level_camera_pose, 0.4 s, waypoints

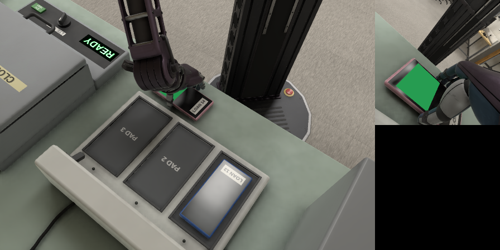R 7 627 475, 0 100 0, 60 -1 80, 67, tips 14 1 105, 17 81 107, 3 80 105, -11 79 102, -23 80 90. Camera 644, 3 85 52, 100 -4 0
R502657369500600500560499580067t500500500i500500500m500500500r500500500l500500500

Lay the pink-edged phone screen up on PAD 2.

R502651369500600500560500580052t497521499i500493501m500490500r501496500
